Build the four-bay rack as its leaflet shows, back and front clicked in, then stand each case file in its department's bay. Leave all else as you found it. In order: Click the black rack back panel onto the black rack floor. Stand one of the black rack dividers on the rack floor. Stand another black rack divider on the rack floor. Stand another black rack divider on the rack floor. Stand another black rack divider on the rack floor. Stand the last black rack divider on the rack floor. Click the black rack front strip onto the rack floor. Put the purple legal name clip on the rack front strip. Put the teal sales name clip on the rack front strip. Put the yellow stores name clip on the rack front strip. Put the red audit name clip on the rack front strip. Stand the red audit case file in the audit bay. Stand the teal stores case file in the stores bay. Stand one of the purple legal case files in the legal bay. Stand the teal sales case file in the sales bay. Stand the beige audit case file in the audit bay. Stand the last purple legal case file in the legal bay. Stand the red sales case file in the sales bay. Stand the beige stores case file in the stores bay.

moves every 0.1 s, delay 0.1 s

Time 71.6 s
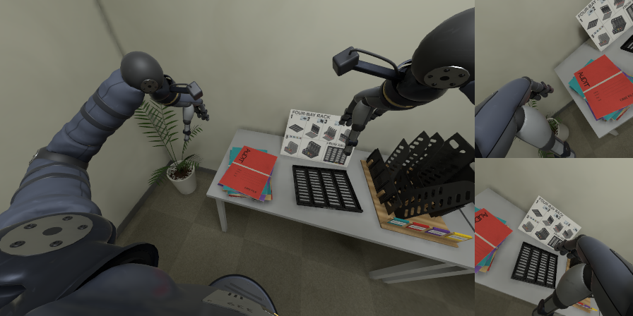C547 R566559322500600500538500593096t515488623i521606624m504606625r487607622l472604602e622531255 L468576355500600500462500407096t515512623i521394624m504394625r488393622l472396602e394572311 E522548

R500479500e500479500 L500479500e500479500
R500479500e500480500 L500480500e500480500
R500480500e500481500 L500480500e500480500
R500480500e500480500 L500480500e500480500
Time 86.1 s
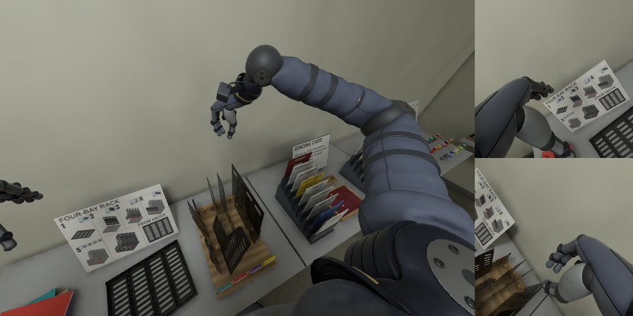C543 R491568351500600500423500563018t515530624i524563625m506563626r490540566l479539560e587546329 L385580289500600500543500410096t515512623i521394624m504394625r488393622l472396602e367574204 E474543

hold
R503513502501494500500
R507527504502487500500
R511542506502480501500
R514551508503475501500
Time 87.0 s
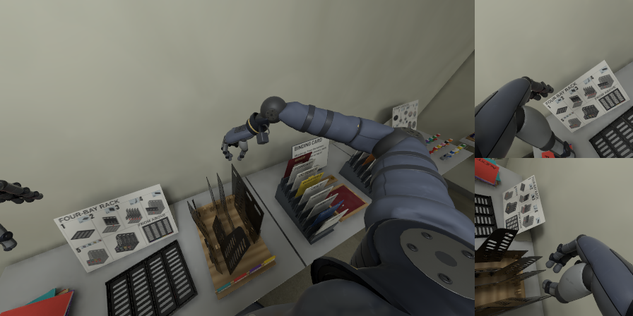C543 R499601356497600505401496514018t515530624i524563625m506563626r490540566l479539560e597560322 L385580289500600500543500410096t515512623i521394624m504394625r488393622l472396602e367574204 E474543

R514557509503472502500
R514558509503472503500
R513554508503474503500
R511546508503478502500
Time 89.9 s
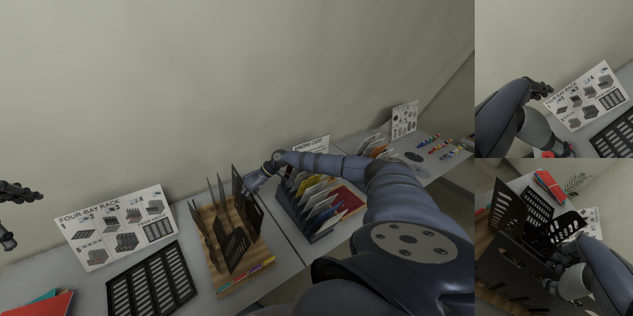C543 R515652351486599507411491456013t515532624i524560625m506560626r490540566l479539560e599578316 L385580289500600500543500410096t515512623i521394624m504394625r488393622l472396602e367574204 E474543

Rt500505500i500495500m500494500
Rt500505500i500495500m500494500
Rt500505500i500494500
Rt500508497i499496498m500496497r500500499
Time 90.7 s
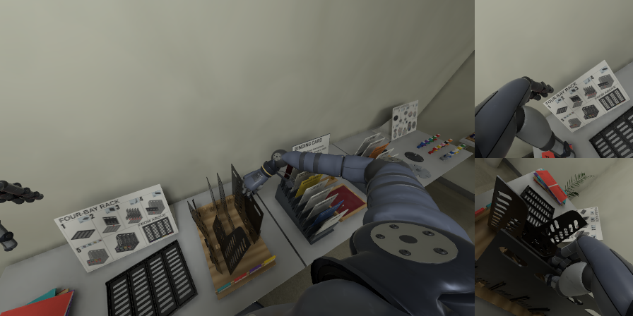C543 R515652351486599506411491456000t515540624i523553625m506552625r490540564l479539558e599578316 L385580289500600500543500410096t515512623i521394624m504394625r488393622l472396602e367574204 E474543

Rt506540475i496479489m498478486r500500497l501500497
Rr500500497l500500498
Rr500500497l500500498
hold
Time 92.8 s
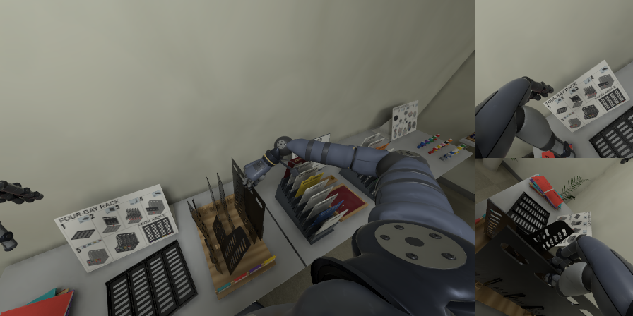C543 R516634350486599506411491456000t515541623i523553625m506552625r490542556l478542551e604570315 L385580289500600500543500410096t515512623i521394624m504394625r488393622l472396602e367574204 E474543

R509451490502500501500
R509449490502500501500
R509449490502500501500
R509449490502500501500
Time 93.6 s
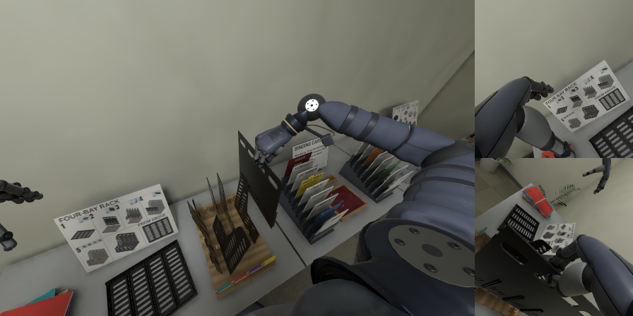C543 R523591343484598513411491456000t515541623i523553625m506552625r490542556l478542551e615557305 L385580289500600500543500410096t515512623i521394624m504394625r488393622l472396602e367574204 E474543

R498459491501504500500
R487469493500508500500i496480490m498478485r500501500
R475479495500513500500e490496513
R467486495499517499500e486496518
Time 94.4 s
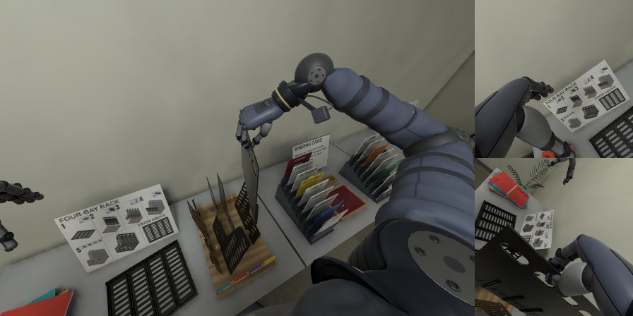C543 R508569337491598516401493487000t515541623i523553625m506552625r490543556l478542551e606553316 L385580289500600500543500410096t515512623i521394624m504394625r488393622l472396602e367574204 E474543

R466488495499517500500e470490523
R467489495499517500500t505539475i495481490m498477484
R473491496500514499500
R480493497500510499500
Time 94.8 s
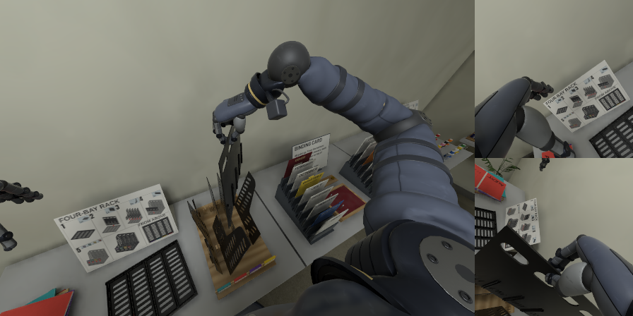C543 R493563335496599516401494513000t515541623i524552625m506552625r490543556l478542551e592548326 L385580289500600500543500410096t515512623i521394624m504394625r488393622l472396602e367574204 E474543

R490495498500506500500
hold
hold
hold
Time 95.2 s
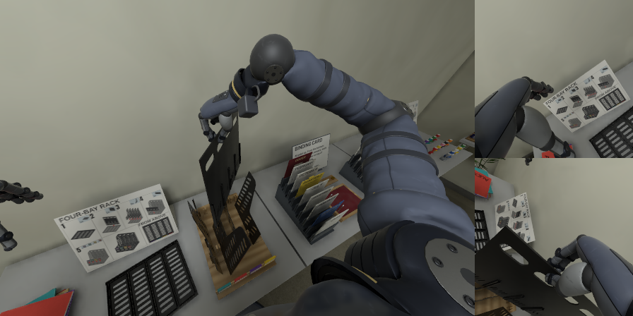C543 R488562334498599516403494523000t515541623i525552625m506552625r490543556l478542551e586546329 L385580289500600500543500410096t515512623i521394624m504394625r488393622l472396602e368574204 E474543

hold
hold
R499500499
hold
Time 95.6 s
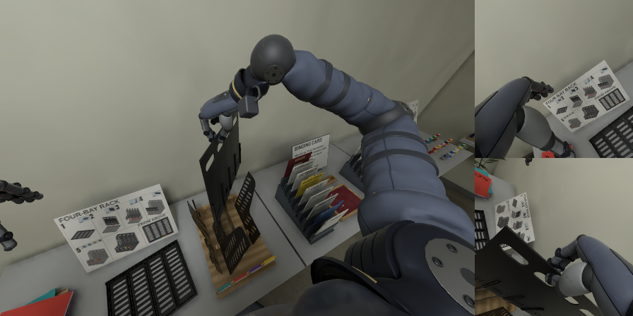C543 R488562334498599516403494523000t515541623i525552625m506552625r490543556l478542551e586546329 L385580289500600500543500410096t515512623i521394624m504394625r488393622l472396602e367574204 E474543

hold
hold
R500499500 B500500504
B500500515
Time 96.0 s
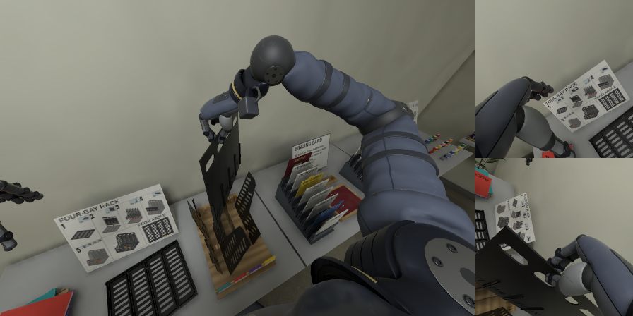C543 R488562334498599516403494523000t515541623i525552625m506552625r490543556l478542551e586546329 L385580289500600500543500410096t515512623i521394624m504394625r488393622l472396602e367574204 E474543

B500500531
L498500498 B500500547
R497499498 L497500497 B500500558
R497498497 B500500566
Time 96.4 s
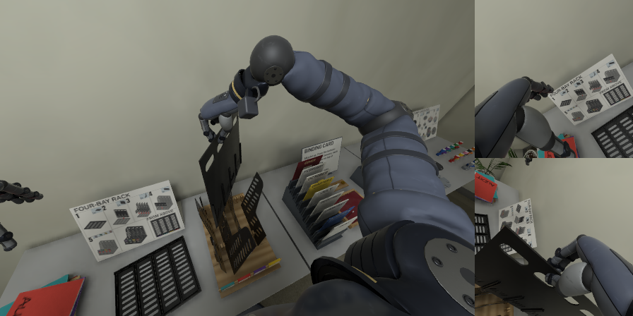C543 R488562334498599516403494523000t515541623i525552625m506552625r490543556l478542551e585546329 L385580289500600500543500410096t515512623i521394624m504394625r488393622l472396602e367574203 E474543

R498498498 L499500498 B500500569
B500500568
B500500563
B500500554
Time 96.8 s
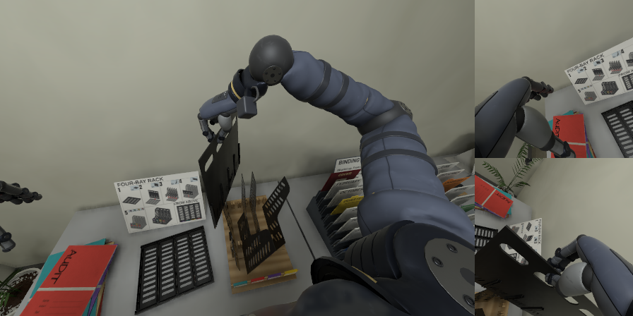C543 R487562334498599516403494523000t515541623i525552625m506552625r490543556l478542551e586546330 L385580289500600500543500410096t515512623i521394624m504394625r488393622l472396602e368574203 E474543

B500500541
R502499500 B500500526
L502500501 B500500511
R503499500 L503499502
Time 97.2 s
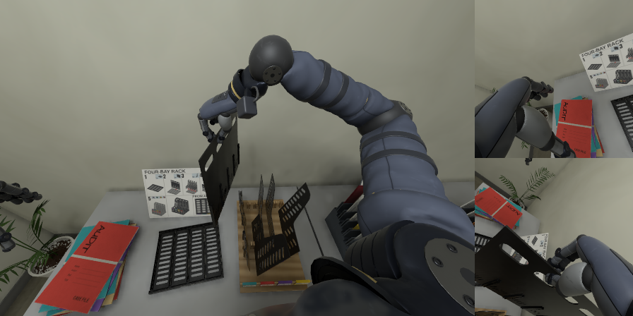C543 R487562334498599516403494523000t515541623i525552625m506552625r490543556l478542551e586546330 L385580289500600500543500410096t515512623i521394624m504394625r488393622l472396602e368574204 E474543

hold
hold
R500499500
R499499499
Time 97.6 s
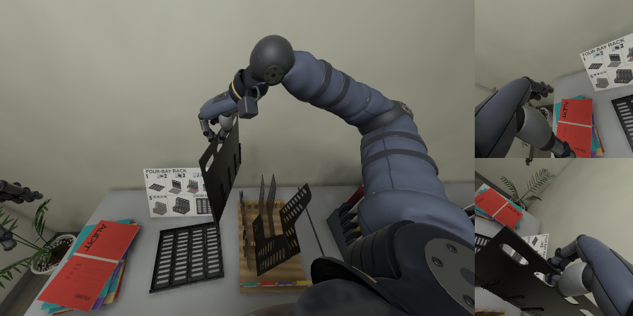C543 R488562334498599516403494523000t515541623i525552625m506552625r490543556l478542551e585546329 L385580289500600500543500410096t515512623i521394624m504394625r488393622l472396602e367574204 E474543

hold
hold
L501500500
hold
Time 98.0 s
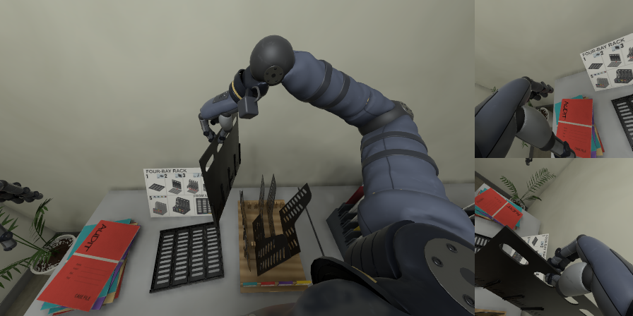C543 R488562334498599516403494523000t515541623i525552625m506552625r490543556l478542551e586546330 L385580289500600500543500410096t515512623i521394624m504394625r488393622l472396602e367574204 E474543

R499501500
R491509500501504500500
R482520501501509500500
R473531502501513500500
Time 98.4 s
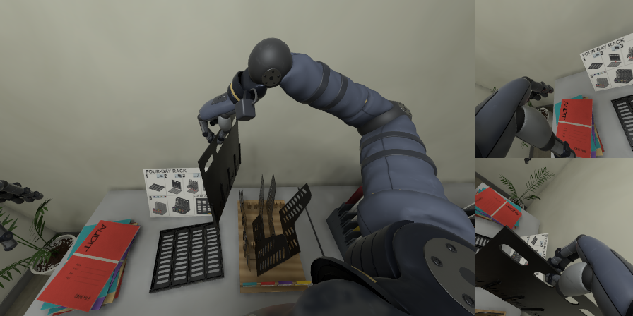C543 R486564335498599516403494525000t515541623i525552625m506552625r490543556l478542551e584547330 L385580289500600500543500410096t515512623i521394624m504394625r488393622l472396602e367574204 E474543

R467538502501516500500 L499500500
R465540502502517500500
R465540503502517500500
R466540503502517500500
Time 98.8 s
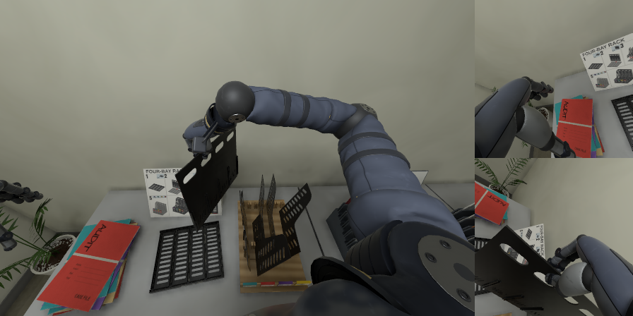C543 R473580336502599517412494546000t515541623i525552625m506552625r490543556l478542551e571551335 L385580289500600500543500410096t515512623i521394624m504394625r488393622l472396602e367574204 E474543

R466540502502517500500
R466541502502517500500e451518502
R466541503503517500500e453519499
R465541503503517500500t505539476i494481490m498477483e451520495
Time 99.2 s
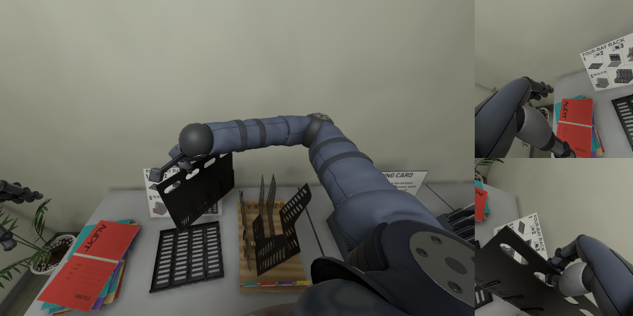C543 R458598337507598517426493567000t515541623i525552625m506552625r490543556l478542551e550559338 L385580289500600500543500410096t515512623i521394624m504394625r488393622l472396602e367574204 E474543

R465541503502517500500e451521491
R465540503502517500500e452521487
R466540503502517499500
R466541503502517499500
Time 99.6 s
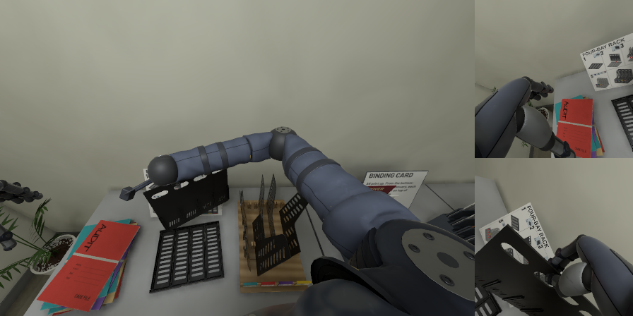C543 R443616339511598517446491583000t515541623i524552625m506552625r490543556l478542551e529568335 L385580289500600500543500410096t515512623i521394624m504394625r488393622l472396602e367574204 E474543

R466541503502518499500
R467539503502517500500
R469537503501515500500
R479532502501511500500e465512471
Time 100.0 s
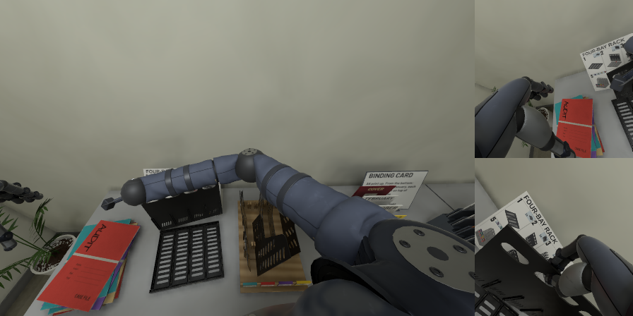C543 R429634341517597516469490595000t515541623i524552625m506552625r490543556l478542551e508579323 L385580289500600500543500410096t515512623i521394624m504394625r488393622l472396602e367574204 E474543

R490524501501507500500e479506481
R497512501501503500500e491504490
hold
R501499500
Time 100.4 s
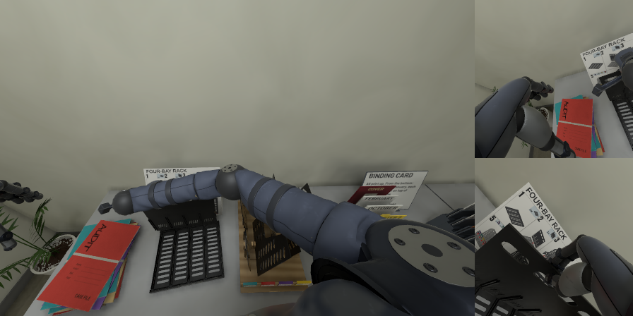C543 R423645342519597514480490597000t515541623i524552625m506552625r490543556l478542551e498583314 L385580289500600500543500410096t515512623i521394624m504394625r488393622l472396602e368574204 E474543

hold
hold
hold
R500503501500500499500
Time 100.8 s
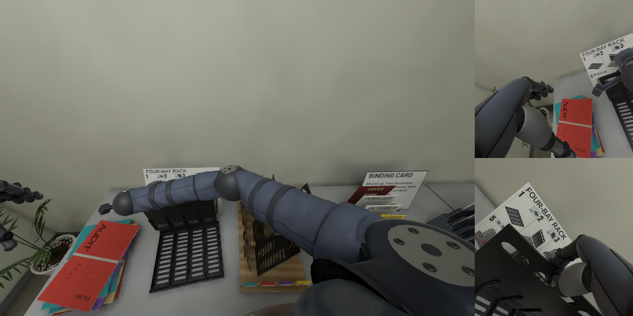C543 R422645342518597514480489597000t515541623i524552625m506552625r490543556l478542551e498583314 L385580289500600500543500410096t515512623i521394624m504394625r488393622l472396602e367574204 E474543

R500506502501499498500e499507495
R500508502e500509494
R500508501501498499500e500509495
Re500504497
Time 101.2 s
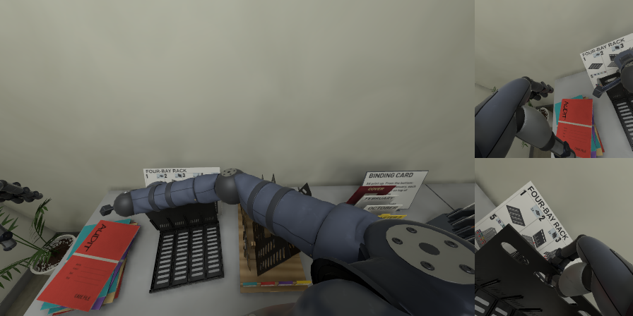C543 R422647342519597515479489597000t515541623i524552625m506552625r490543556l478542551e498585312 L385580289500600500543500410096t515512623i521394624m504394625r488393622l472396602e367574204 E474543

hold
R501499500
hold
hold
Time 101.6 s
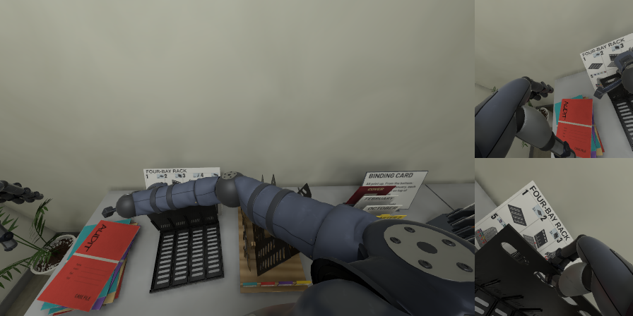C543 R422649343520597516477488597000t515541623i524552625m506552625r490543556l478542551e498587312 L385580289500600500543500410096t515512623i521394624m504394625r488393622l472396602e367574204 E474543

hold
hold
hold
hold
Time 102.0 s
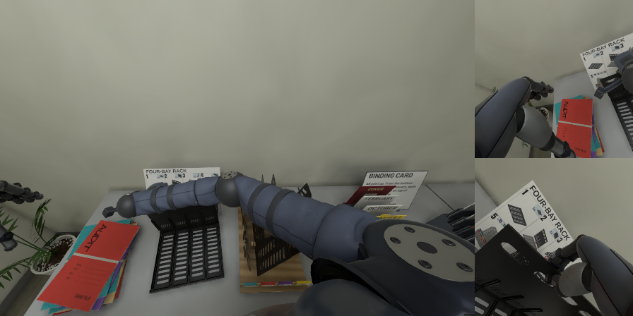C543 R422649343520597516477488597000t515541623i524552625m506552625r490543556l478542551e498587312 L385580289500600500543500410096t515512623i521394624m504394625r488393622l472396602e367574204 E474543

R501500499
R501502499
R501504498
R500504498
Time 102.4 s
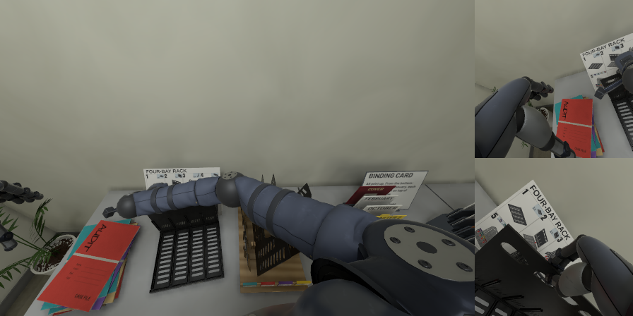C543 R422650343520597516477488597000t515541623i524552625m506552625r490543556l478542551e498587311 L385580289500600500543500410096t515512623i521394624m504394625r488393622l472396602e367574204 E474543

R500504499
R500504500
R500506500
R501508501
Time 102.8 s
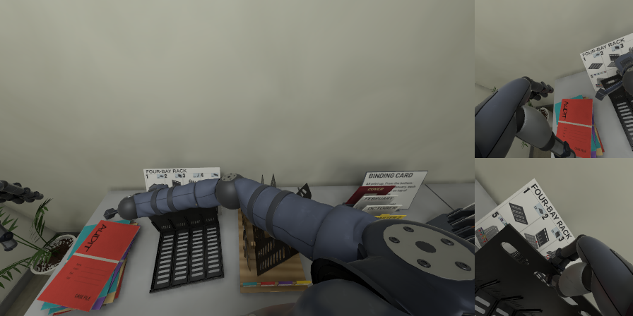C543 R422651343519597516477488597000t515541623i524552625m506552625r490543556l478542551e498588311 L385580289500600500543500410096t515512623i521394624m504394625r488393622l472396602e367574204 E474543

R501510501
R501513500
R501515499
R501517499t507540474i495480489m498479486
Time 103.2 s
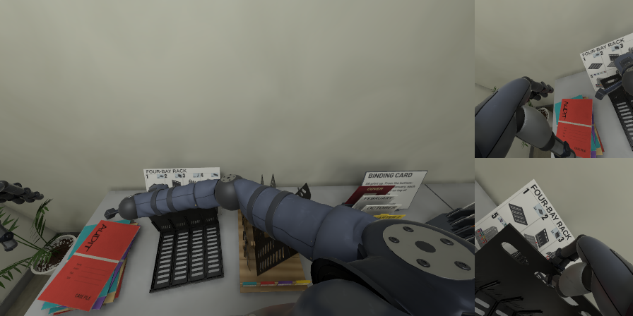C543 R422652343519597517477487597000t515541623i523552625m506552625r490543556l478542551e497588311 L385580289500600500543500410096t515512623i521394624m504394625r488393622l472396602e367574205 E474543

R501520500
R498501502500500499500
hold
hold
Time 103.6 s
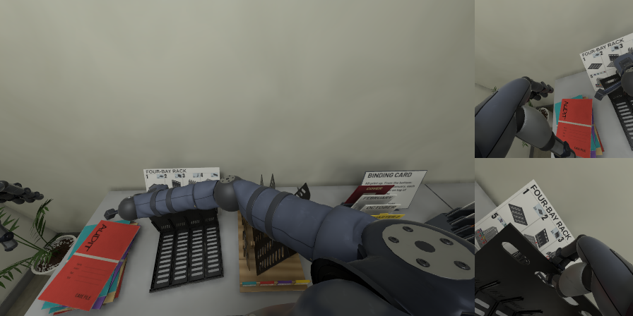C543 R421651343519597518477487597000t515542623i523553625m506553625r490543556l478542551e496588311 L385580289500600500543500410096t515512623i521394624m504394625r488393622l472396602e366574205 E474543

hold
hold
hold
R500499500
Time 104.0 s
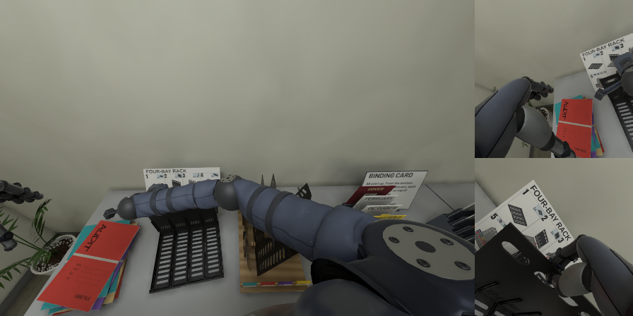C543 R421651343519597518477487597000t515542623i523553625m506553625r490543556l478542551e497588310 L385580289500600500543500410096t515512623i521394624m504394625r488393622l472396602e367574204 E474543

R500496501
R500495501
R500496500 L501500500
R500498499500500500500
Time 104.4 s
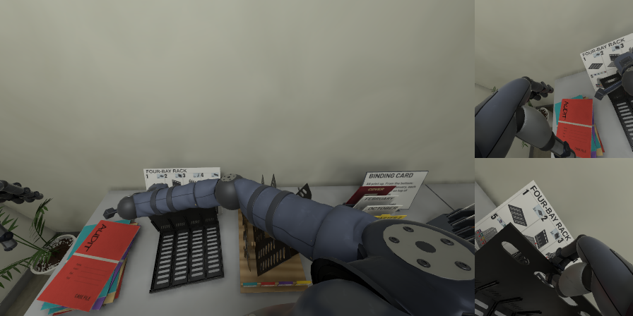C543 R422651343519597517477487597000t515542623i523553625m506553625r490543556l478542551e498588310 L385580289500600500543500410096t515512623i521394624m504394625r488393622l472396602e368574204 E474543

R500498499
hold
hold
hold
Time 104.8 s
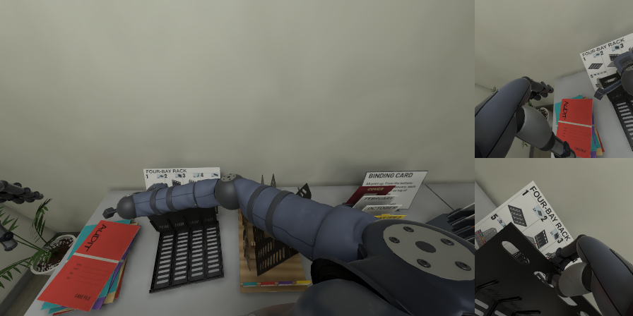C543 R422650343519597517477487597000t515542623i523553625m506553625r490543556l478542551e497588311 L385580289500600500543500410096t515512623i521394624m504394625r488393622l472396602e367574204 E474543

hold
R500499500
hold
hold
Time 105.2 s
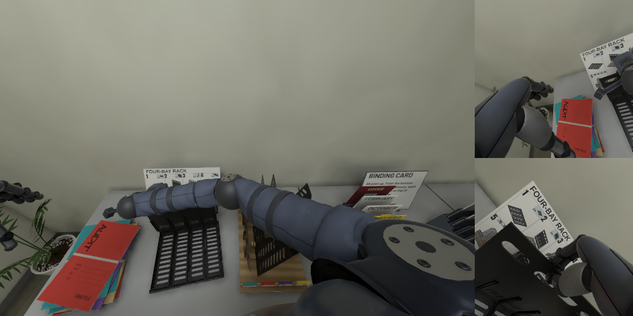C543 R422650343519597517477487597000t515542623i523553625m506553625r490543556l478542551e497588310 L385580289500600500543500410096t515512623i521394624m504394625r488393622l472396602e367574204 E474543

hold
R501495500
R502491499
R503490498
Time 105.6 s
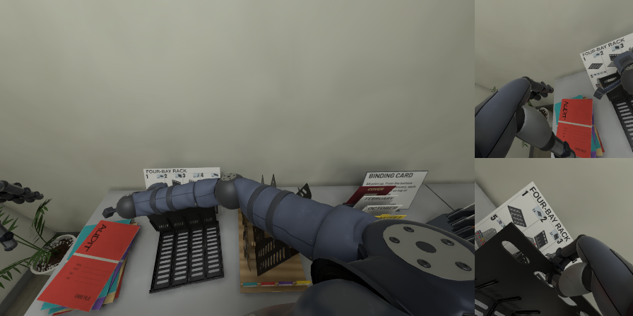C543 R422649343519597517477487597000t515542623i523553625m506553625r490543556l478542551e498587311 L385580289500600500543500410096t515512623i521394624m504394625r488393622l472396602e367574204 E474543

R504492497500499499500
R503495498
R502498499500500499500
Rt505539475
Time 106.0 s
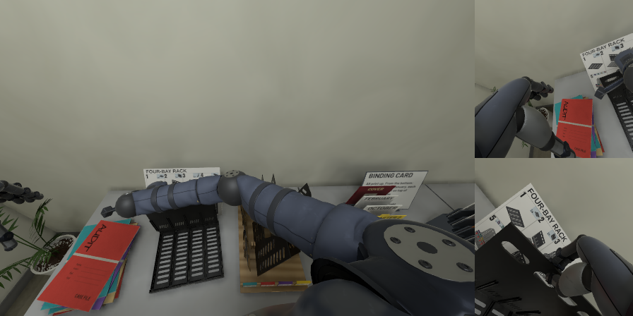C543 R423647342519597518476487596000t515542623i523553625m506553625r490543556l478542551e499587313 L385580289500600500543500410096t515512623i521394624m504394625r488393622l472396602e367574204 E474543

R500499500
hold
R499502499501500499500
R498504499
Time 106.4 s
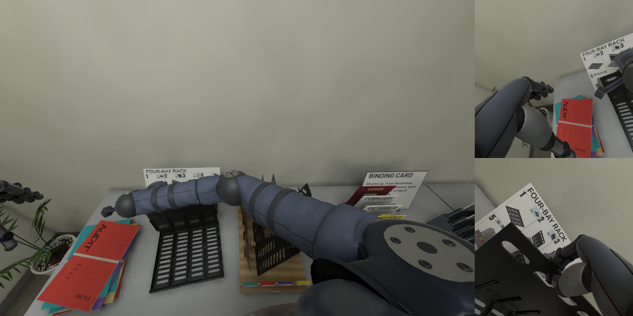C543 R423647343520596518477487596000t515542623i523553625m506553625r490543556l478542551e499587313 L385580289500600500543500410096t515512623i521394624m504394625r488393622l472396602e367574204 E474543

R498505499501500498500
R499505499
R499503499501500499500
hold
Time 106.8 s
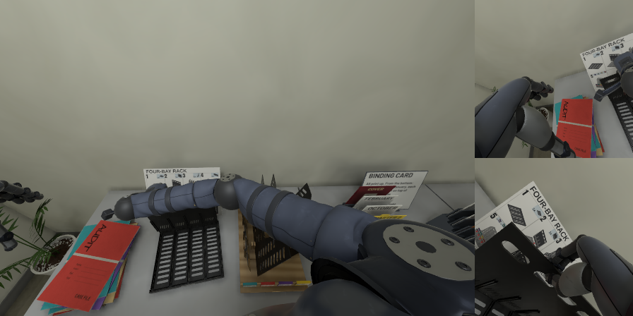C543 R422649342522596519476486596000t515542623i523553625m506553625r490543556l478542551e497587310 L385580289500600500543500410096t515512623i521394624m504394625r488393622l472396602e367574204 E474543

hold
hold
hold
hold
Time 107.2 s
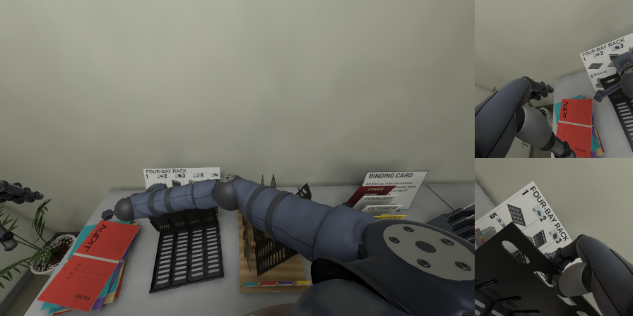C543 R422649342522596519477486596000t515542623i523553625m506553625r490543556l478542551e497588310 L385580289500600500543500410096t515512623i521394624m504394625r488393622l472396602e367574204 E474543

R501501499
R503503499
R503504498
R502504499
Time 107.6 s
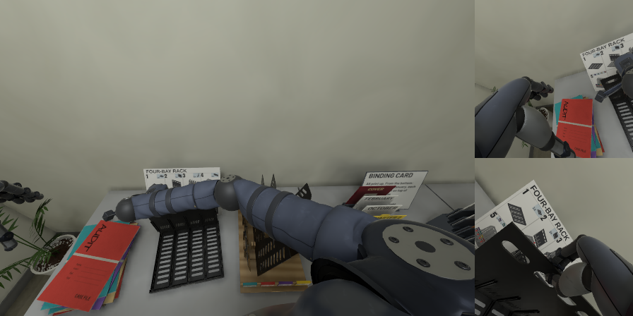C543 R423651342522596519476486596000t515542623i523553625m506553625r490543556l478542551e497588310 L385580289500600500543500410096t515512623i521394624m504394625r488393622l472396602e367574204 E474543

R501504500
R501505501
R501507501
R501509501
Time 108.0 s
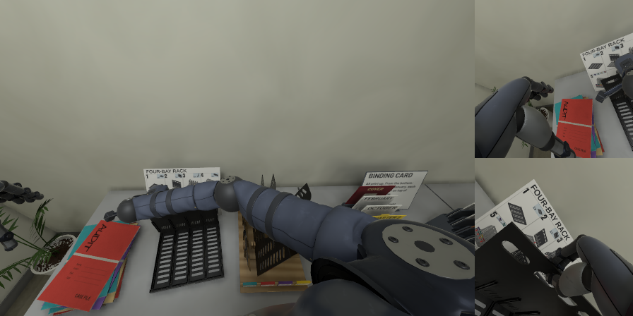C543 R422651343521596520476485596000t515542623i523553625m506553625r490543556l478542551e497589310 L385580289500600500543500410096t515512623i521394624m504394625r488393622l472396602e367574204 E474543

R501512500
R501514500
R502516500
R502518500
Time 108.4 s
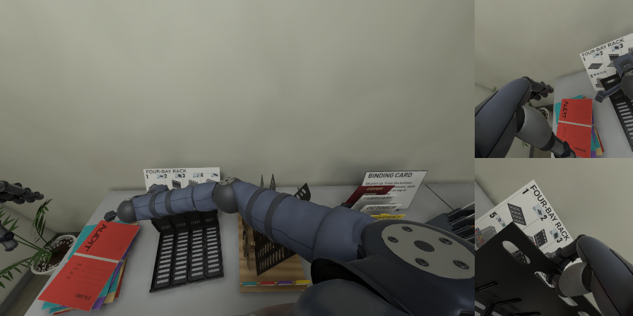C543 R421652344521596521477484596000t514542623i523553625m506553625r490543556l478542551e496589310 L385580289500600500543500410096t515512623i521394624m504394625r488393622l472396602e367574205 E474543

R498501502500500499500
hold
hold
hold
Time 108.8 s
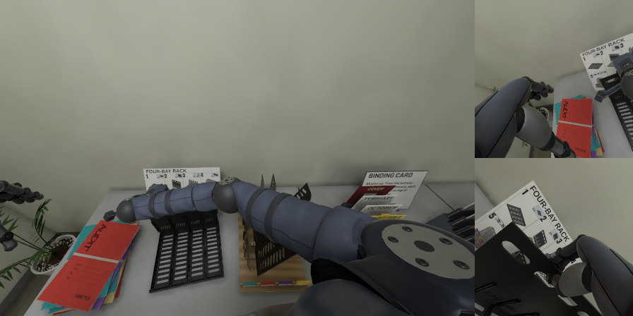C543 R422651343521595521477484596000t515542623i523553625m506553625r490543556l478542551e496589308 L385580289500600500543500410096t515512623i521394624m504394625r488393622l472396602e367574204 E474543

hold
hold
R500499500
R500496501
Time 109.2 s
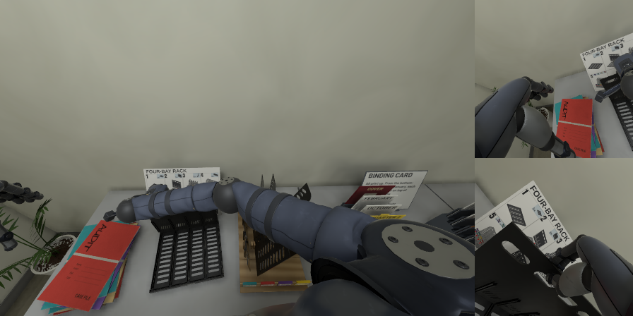C543 R422651343521595521477484596000t515542623i523553625m506553625r490543556l478542551e496589309 L385580289500600500543500410096t515512623i521394624m504394625r488393622l472396602e367574205 E474543

R500495501
R500496500500500500500
R501498499
hold
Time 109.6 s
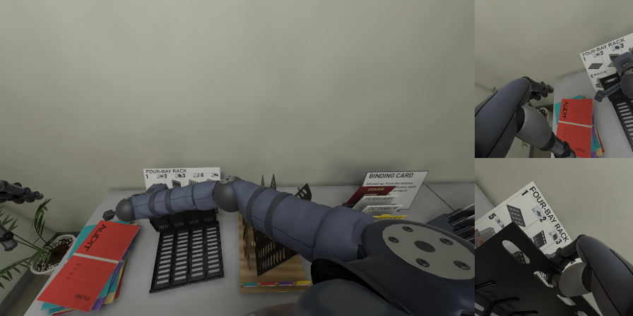C543 R422650343521596521476485596000t515542623i523553625m506553625r490543556l478542551e497588309 L385580289500600500543500410096t515512623i521394624m504394625r488393622l472396602e367574204 E474543

hold
hold
R500496500
R501491499
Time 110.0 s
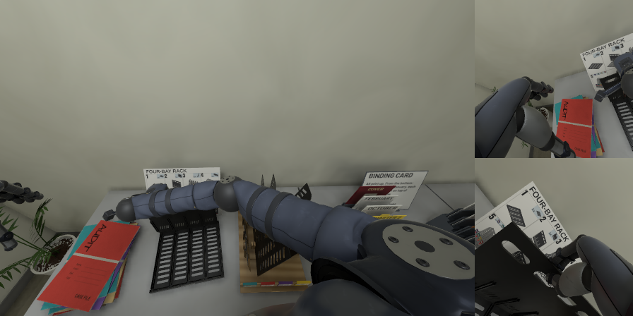C543 R422650343521596521476485596000t515542623i523553625m506553625r490543556l478542551e497588309 L385580289500600500543500410096t515512623i521394624m504394625r488393622l472396602e367574204 E474543

R503489498500500499500
R504491498
R503494499501500499500
hold
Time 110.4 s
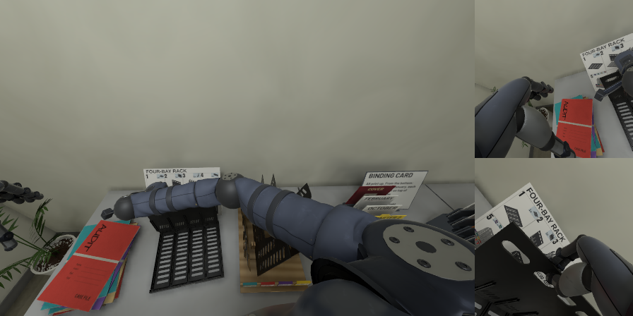C543 R423647343522595521476485596000t515542623i523553625m506553625r490543556l478542551e498588311 L385580289500600500543500410096t515512623i521394624m504394625r488393622l472396602e367574204 E474543

R500499500500500499500
hold
R500499499
R499502498
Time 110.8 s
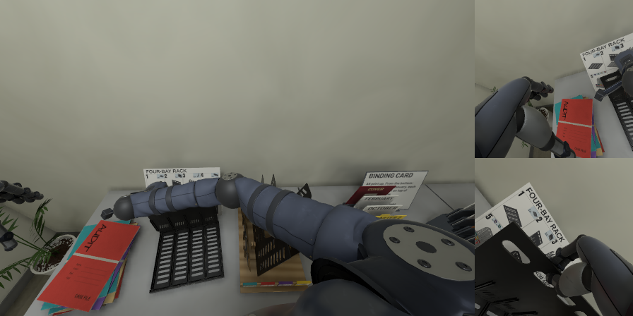C543 R423647343522595521476484596000t515542623i523553625m506553625r490543556l478542551e498587311 L385580289500600500543500410096t515512623i521394624m504394625r488393622l472396602e367574204 E474543

R499504498501501499500
R498505498
R498505498501500499500
R499503499501500499500
